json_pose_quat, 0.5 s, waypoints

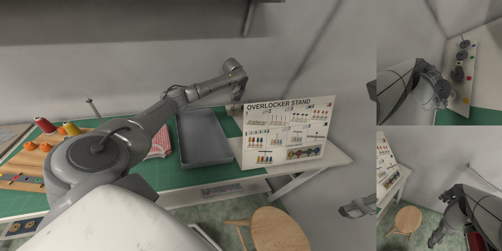R 349 -162 323, 0 0 -100, 54 -84 0, 104, tips 9 -10 133, 25 112 135, 7 113 135, -11 113 131. L 863 249 112, 0 0 -100, -98 19 0, 50, tips 13 -17 134, 26 -84 136, 7 -82 135, -11 -47 60. Base. Camera 120 52 551, 56 45 -70, 62 -78 0
{"right": {"position": [0.349, -0.162, 0.323], "rotation": [0.000, 0.960, 0.281, 0.001], "gripper": 0.104, "thumb": [0.009, -0.010, 0.133], "index": [0.025, 0.112, 0.135], "middle": [0.007, 0.113, 0.135], "ring": [-0.011, 0.113, 0.131]}, "left": {"position": [0.863, 0.249, 0.112], "rotation": [0.000, 0.637, -0.771, 0.000], "gripper": 0.050, "thumb": [0.013, -0.017, 0.134], "index": [0.026, -0.084, 0.136], "middle": [0.007, -0.082, 0.135], "ring": [-0.011, -0.047, 0.060]}, "base": [0.000, 0.000, 0.000]}

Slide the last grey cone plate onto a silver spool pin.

{"left": {"position": [0.863, 0.248, 0.090], "gripper": 0.035, "thumb": [0.014, -0.031, 0.132], "index": [0.026, -0.077, 0.135], "middle": [0.007, -0.074, 0.133], "ring": [-0.011, -0.046, 0.060]}}
